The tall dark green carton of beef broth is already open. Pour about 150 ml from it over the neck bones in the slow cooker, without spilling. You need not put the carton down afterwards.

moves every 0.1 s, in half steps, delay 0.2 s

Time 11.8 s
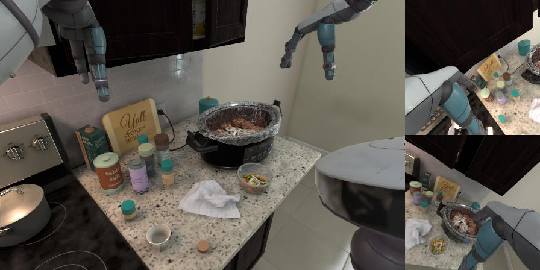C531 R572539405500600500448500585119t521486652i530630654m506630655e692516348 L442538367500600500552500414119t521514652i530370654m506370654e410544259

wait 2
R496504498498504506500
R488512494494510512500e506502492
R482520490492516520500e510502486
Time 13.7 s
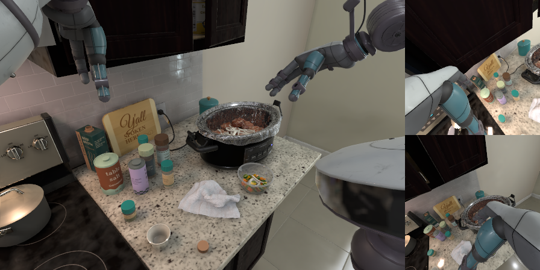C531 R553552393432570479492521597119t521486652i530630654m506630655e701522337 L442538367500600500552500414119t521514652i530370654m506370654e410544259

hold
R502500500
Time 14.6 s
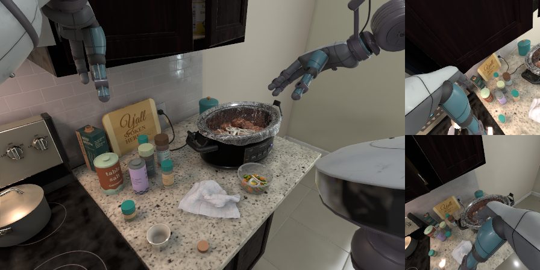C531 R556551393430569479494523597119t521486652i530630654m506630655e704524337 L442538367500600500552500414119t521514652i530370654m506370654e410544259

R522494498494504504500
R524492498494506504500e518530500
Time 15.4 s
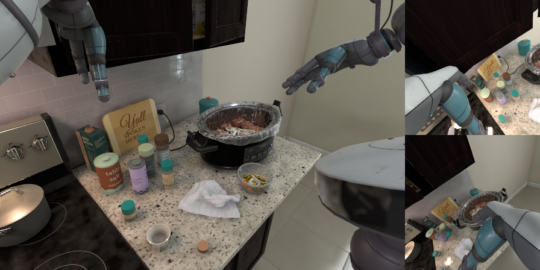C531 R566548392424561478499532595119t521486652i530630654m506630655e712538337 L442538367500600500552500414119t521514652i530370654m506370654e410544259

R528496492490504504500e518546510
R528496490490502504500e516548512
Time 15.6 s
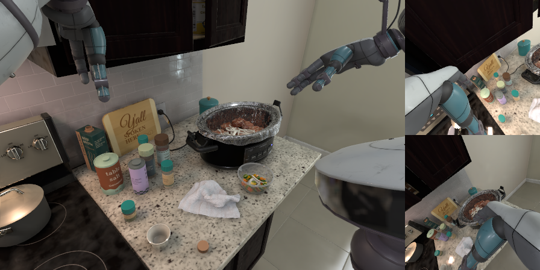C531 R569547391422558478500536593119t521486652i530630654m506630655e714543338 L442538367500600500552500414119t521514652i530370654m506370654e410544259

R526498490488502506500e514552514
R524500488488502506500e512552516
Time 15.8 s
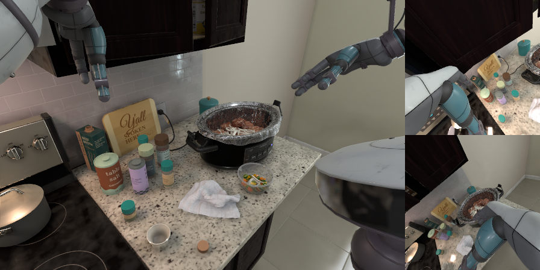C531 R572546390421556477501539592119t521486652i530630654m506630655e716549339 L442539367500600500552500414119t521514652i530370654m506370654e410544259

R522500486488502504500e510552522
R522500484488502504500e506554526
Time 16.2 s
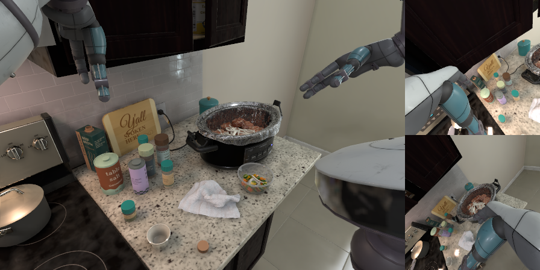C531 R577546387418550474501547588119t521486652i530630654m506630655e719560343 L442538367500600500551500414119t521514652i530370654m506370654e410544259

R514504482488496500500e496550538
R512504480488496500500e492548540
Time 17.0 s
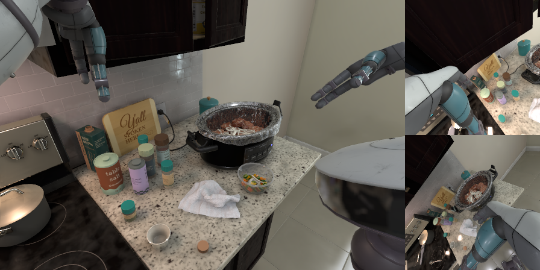C531 R582547377419544462496561579119t521486652i530630654m506630655e715579359 L442538367500600500552500414119t521514652i530370654m506370654e410544259

R500502474494492492500e465526560
R498500472494492490500e459520563
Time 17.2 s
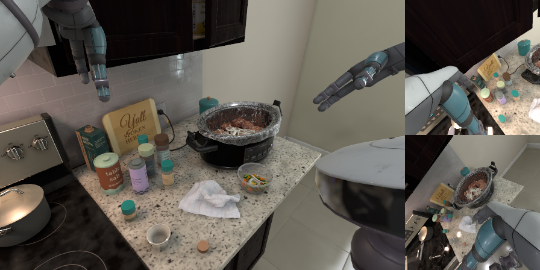C531 R582547375421545459495563578119t521486652i530630654m506630655e712582364 L442539367500600500552500414119t521514652i530370654m506370654e410544259

R496500472496492490500e457512559
R494500474498490490500e455506557
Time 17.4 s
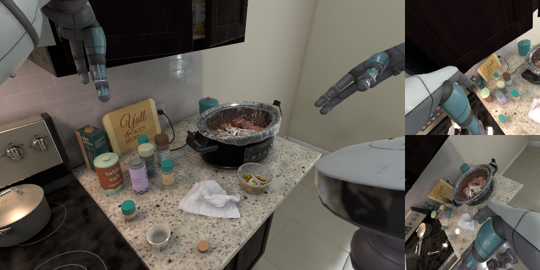C531 R582547372423546456495565576119t521486652i530630654m506630655e708584370 L442538367500600500552500414119t521514652i530370654m506370654e410544259

R488500480500492488500e449502563
R472498498502494488500e437494573
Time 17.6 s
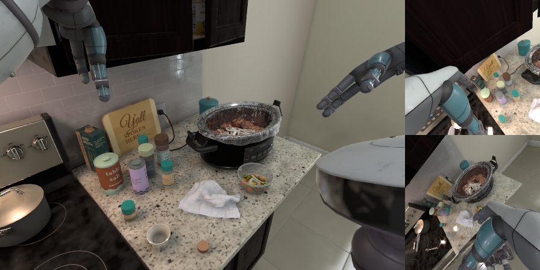C531 R582548369426548453495565575119t521486652i530630654m506630655e704585375 L442539367500600500552500414119t521514652i530370654m506370654e410544259

R446500523504496492500e429486573
R421504547506498498500e423490573
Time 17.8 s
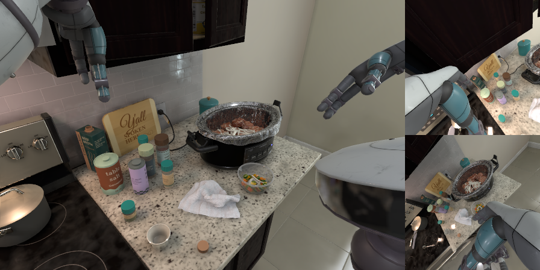C531 R580548368429552452496565576119t521486652i530630654m506630655e698584383 L442538367500600500552500414119t521514652i530370654m506370654e410544259

R403508561508502500500e421492571
R395512565508504502500e419492565
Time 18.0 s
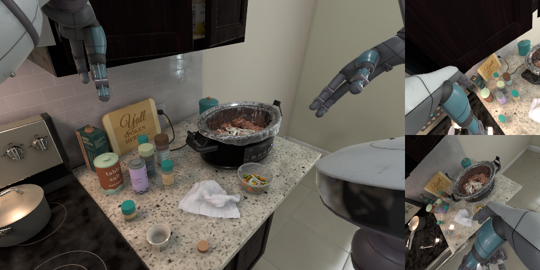C531 R572548372430554452496564577119t521486652i530630654m506630655e690583390 L442538367500600500552500414119t521514652i530370654m506370654e410544259

R391514561510504504500e419490557
R391516553512504504500e419492553
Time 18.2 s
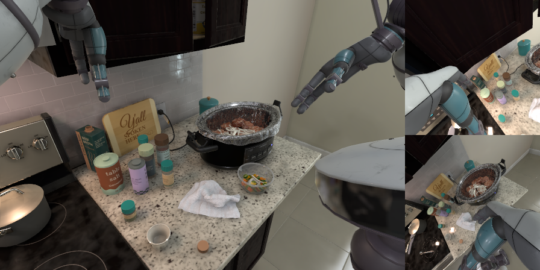C531 R561549379430555454497562579119t521486652i530630654m506630655e681582397 L442538367500600500552500414119t521514652i530370654m506370654e410544259

R391518547512504502500e419488549 Le500500498
R389520541512504502500e421488543
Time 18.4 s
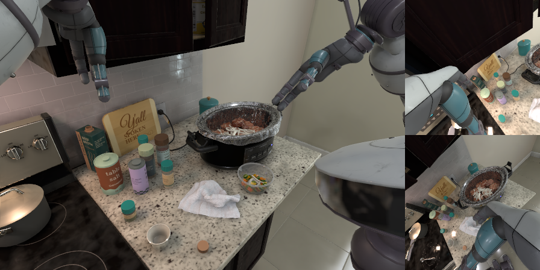C531 R550551385429556457497559581119t521486652i530630654m506630655e672581403 L442538367500600500552500414119t521514652i530370654m506370654e410544258

R390522535514504502500e418488539
R392520531516504502500e416486535
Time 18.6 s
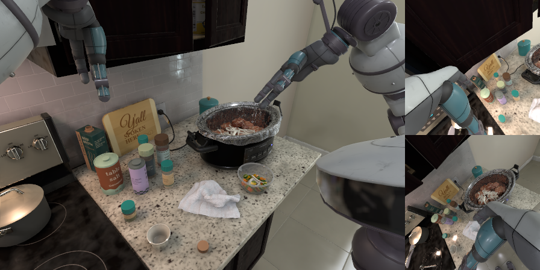C531 R539553389429558459498555583119t521486652i530630654m506630655e663579408 L442539367500600500552500414119t521514652i530370654m506370654e410544259

R396522525516502500500e424482529
R400524517516502500500e422482525
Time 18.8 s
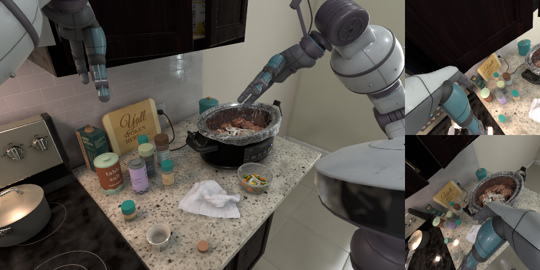C531 R527555393429560463498551586119t521486652i530630654m506630655e654578412 L442538367500600500552500414119t521514652i530370654m506370654e410544259

R404522513516502502500e428484521
R408522509516502502500e430488519
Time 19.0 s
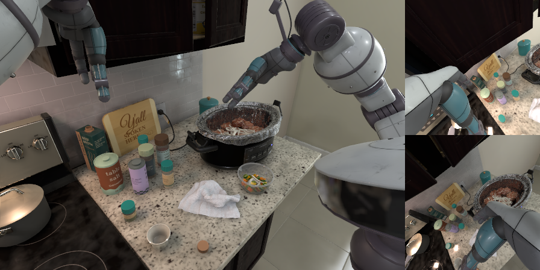C531 R517558395430563466499546589119t521486652i530630654m506630655e646575414 L442538367500600500552500414119t521514652i530370654m506370654e410544259

R412524507518500502500e432488515
R416524503518500500500e430488513
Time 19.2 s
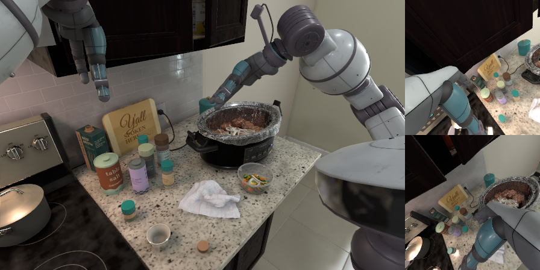C531 R507560396430564470499541591119t521486652i530630654m506630655e638574416 L442538367500600500552500414119t521514652i530370654m506370654e410544258

R422522501516500500500e436484509
R428518499516500502500e444486507
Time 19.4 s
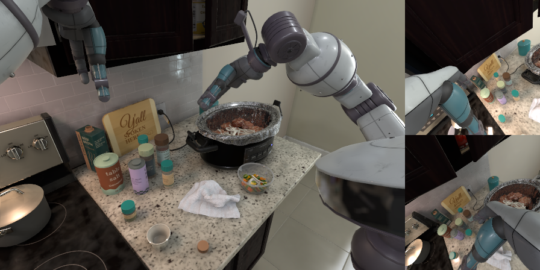C531 R498563396430566474499536593119t521486652i530630654m506630655e631572418 L442539367500600500552500414119t521514652i530370654m506370654e410544259

R434518497516500502500e446488505
R438520493514498502500e450488503
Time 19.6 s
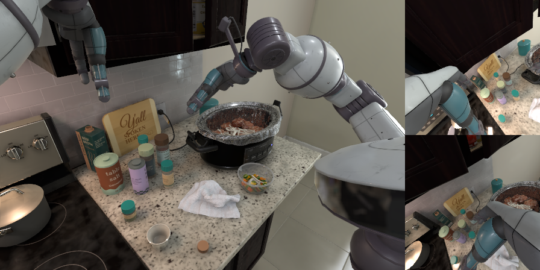C531 R491564396430568477498530595119t521486652i530630654m506630655e625570418 L442538367500600500552500414119t521514652i530370654m506370654e410544258

R444518493512498500500
R450514495512498500500
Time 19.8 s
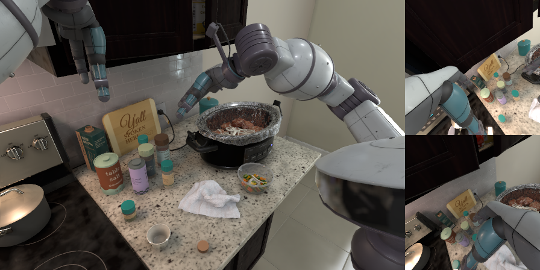C531 R484567396430569480498525597119t521486652i530630654m506630655e619569419 L442539367500600500552500414119t521514652i530370654m506370654e410544259

R456514493512498500500e460494500
R460514492512498502500e468490498
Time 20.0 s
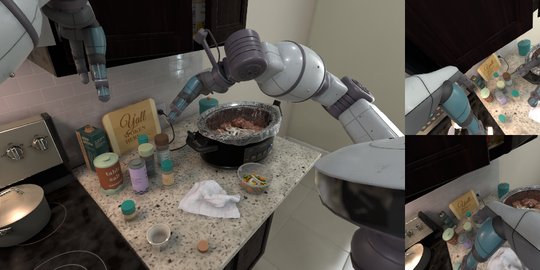C531 R479568395431570483497521598119t521486652i530630654m506630655e614568419 L442538367500600500552500414119t521514652i530370654m506370654e410544258

R466510492510500502500e472490498
R472510492508500500500e474492498
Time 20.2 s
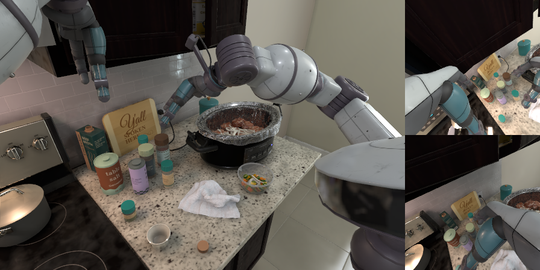C531 R474570394431571485496517598119t521486652i530630654m506630655e611567418 L442539367500600500552500414119t521514652i530370654m506370654e410544258

R476508494506498500500e480494498
R482506496506498500500
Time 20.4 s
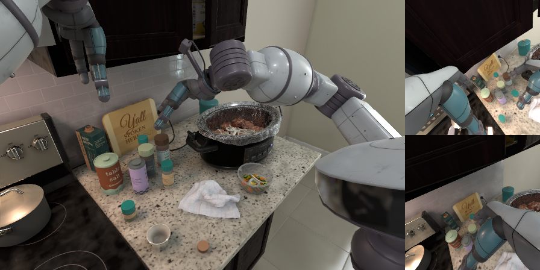C531 R471571394431571487496514599119t521486652i530630654m506630655e608566418 L442539367500600500552500414119t521514652i530370654m506370654e410544259

R488504498
R492502498
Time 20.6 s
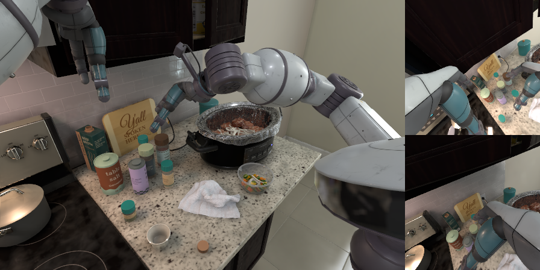C531 R469571393431571488495512599119t521486652i530630654m506630655e606566418 L442539367500600500552500414119t521514652i530370654m506370654e410544259

hold
hold
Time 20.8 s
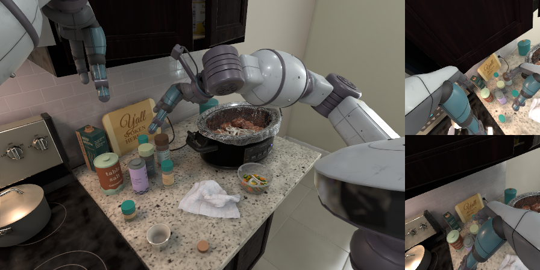C531 R468572393431572488495512599119t521486652i530630654m506630655e605566418 L442538367500600500552500414119t521514652i530370654m506370654e410544259

hold
R496502504502502502500t500502501i500498501m500497500
R490508510502504502500t500506501i500494501m500494500
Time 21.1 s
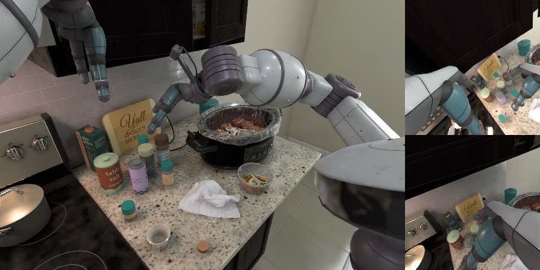C531 R468572393431572488495512599119t521486652i530630654m506630655e605566418 L442538367500600500552500414119t521514652i530370654m506370654e410544259

R480516518502506502500t500509501i500491501m500491500
R470522528502510502500t500510501i500490500m500490500
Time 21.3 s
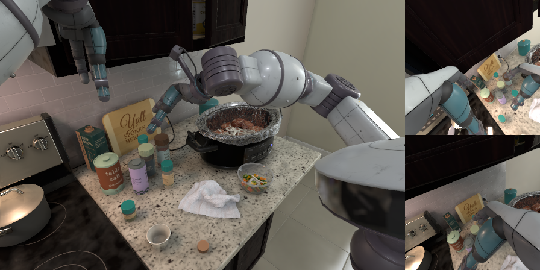C531 R467572394430571490496511599117t522489653i530626655m506627654e604566418 L442538367500600500552500414119t521514652i530370654m506370654e410544259

R458532541502514502500t500506500i500491500m500489500e468510500
R449540549504516504500t500504500i500496500m500495500e460510498
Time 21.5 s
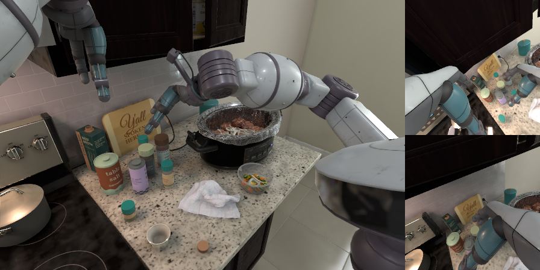C531 R464574397430571493500510599104t522496653i530619655m506621654e602567418 L442538367500600500552500414119t521514652i530370654m506370654e410544259

R443546557506520504500t500504500i500497500m500496500e452518499
R439548561506522504500i500499500m500499500e444520497
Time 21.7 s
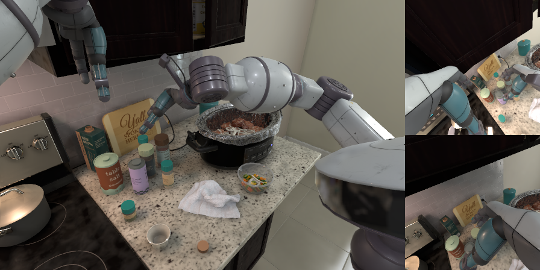C531 R459578402429570497505509599096t522499653i530615655m506615654e598568418 L442538367500600500552500414119t521514652i530370654m506370654e410544259

R435550563506522506500t500508501i500495500m500497500e438524495
R433548563508522506500t500501500i500499500m500499500e434522493
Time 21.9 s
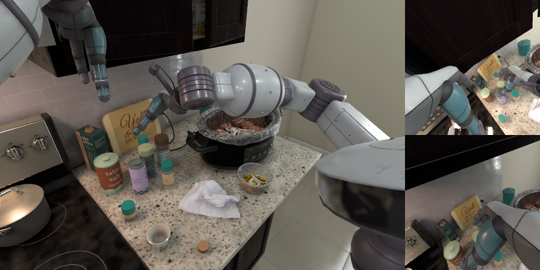C531 R453584409428570504512507599092t522501653i530614655m506614654e592570418 L442539367500600500552500414119t521514652i530370654m506370654e410544259

R431552559508524506500t500503500i500498500m500498500e430526489
R427550555506524506500t500498499i500502500m500501500e420522483
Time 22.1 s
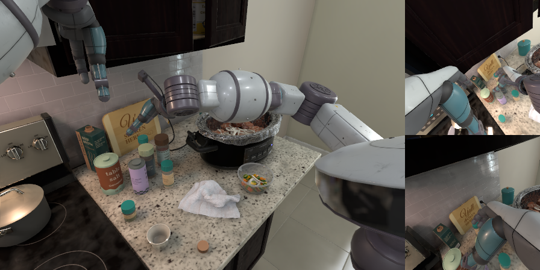C531 R446588416428568511520506598087t522505654i530611655m506613654e586573417 L442538367500600500552500414119t521514652i530370654m506370654e410544258

R419548545506524506500e412522477
R414546531508524506500m500501500e402520469
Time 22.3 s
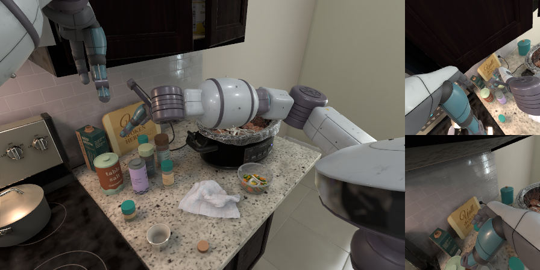C531 R438594422428567518528504596087t522505654i530612655m506613654e578575415 L442539367500600500552500414119t521514652i530370654m506370654e410544259

R412542513508522506500e394520461
R416536499508520506500e397520457
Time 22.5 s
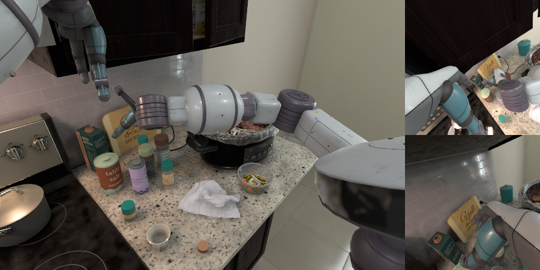C531 R430599426428565525536503593090t522503653i530613655m506614654e568577412 L442538367500600500552500414119t521514652i530370654m506370654e410544259

R428528493506518504500e409514457
R444520491504514504500e430510463
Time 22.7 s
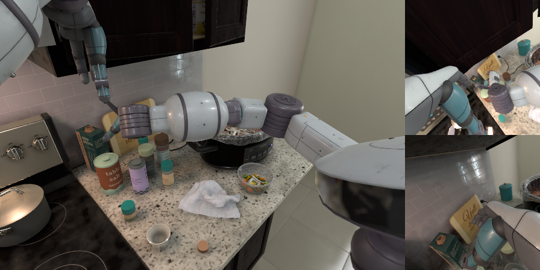C531 R421602426430563532542501591090t522503653i530613655m506614654e557579408 L442538367500600500552500414119t521514652i530370654m506370654e410544259

R464510494502510502500
R478508496502506502500
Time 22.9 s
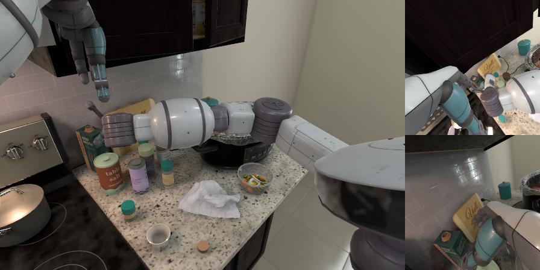C531 R415605426431562536547501588090t522503653i530613655m506614654e550580404 L442539367500600500552500414119t521514652i530370654m506370654e410544259

R490504498
hold
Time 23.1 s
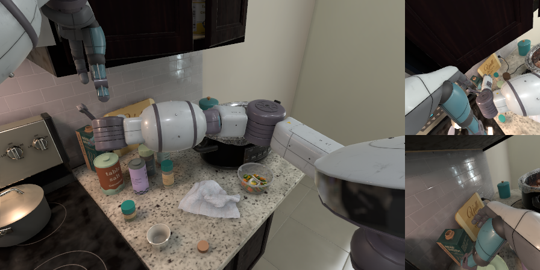C531 R412606426432562538549500587090t522503653i530613655m506614654e546581402 L442538367500600500552500414119t521514652i530370654m506370654e410544258

hold
hold
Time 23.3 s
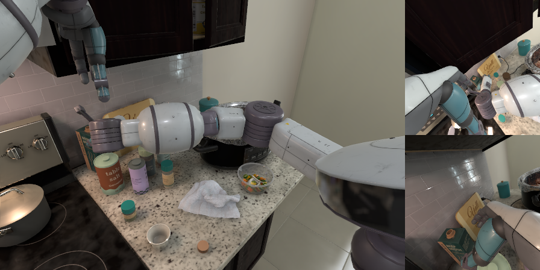C531 R412606425431562539549500587090t522503653i530613655m506614654e546581401 L442539367500600500552500414119t521514652i530370654m506370654e410544258

R496504504t500503500i500499500m500498500
R490512508t500504500i500496500m500496500
R480522516t500506501i500498500m500498500
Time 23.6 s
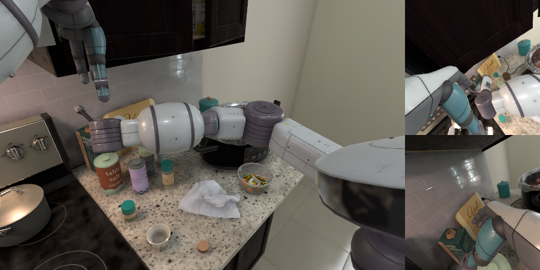C531 R412606426431561539549500587089t522503653i530613655m506613654e546581401 L442538367500600500552500414119t521514652i530370654m506370654e410544258

R472530524t500502500i500500499m500499500
R464538528i500501500e476516484
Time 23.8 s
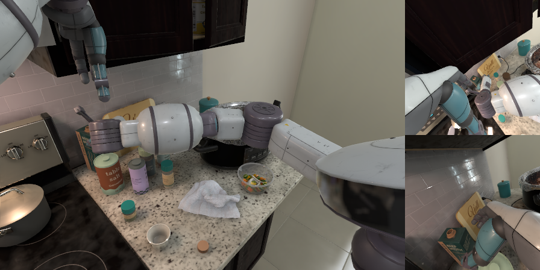C531 R410608427431562539549500587084t522507653i530611655m506611654e544583401 L442538367500600500552500414119t521514652i530370654m506370654e410544258

R462542530t500505500i500497500m500498500
R464538528t499499500i500498500
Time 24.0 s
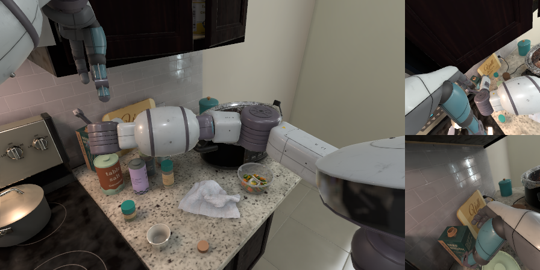C531 R406612430431562538549500587083t522507653i530611654m506611654e542585399 L442539367500600500552500414119t521514652i530370654m506370654e410544258

R470532522m500499500
R474528518
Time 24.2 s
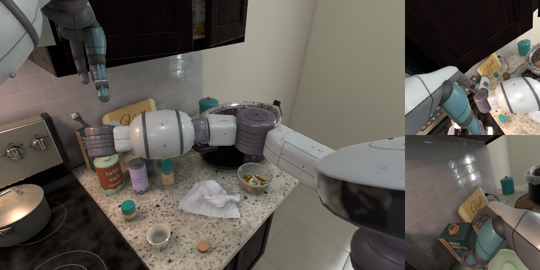C531 R402616433431562538549500587079t522510653i530609655m506609654e538587397 L442539367500600500552500414119t521514652i530370654m506370654e410544259

R474524516t500499500
R474524516
